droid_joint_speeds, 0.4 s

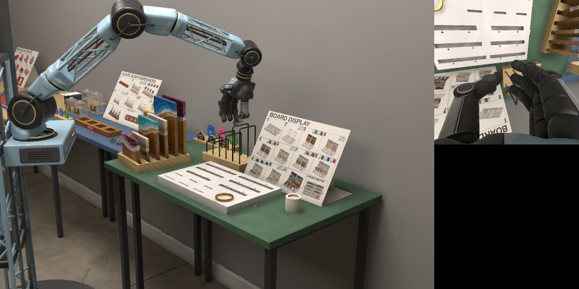R joints 16 45 26 72 -3 75 -114, 817 49 270, -17 25 -95, -46 83 30, 15, tips 0 -20 175, 30 18 178, 0 18 178, -30 18 178. Torso joints 526. Base. Camera 505 -2070 812, 11 95 -29, 99 -12 0

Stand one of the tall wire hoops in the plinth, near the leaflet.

[-0.31, 0.42, 0.03, -0.69, -0.05, 0.29, 0.02, 0.90, 0.000, 0.000, 0.000, 0.000, 0.000, 0.000, 0.000, 0.000, 0.000, 0.000, 0.000, 0.000, 0.000, 0.000, 0.000, 0.000]
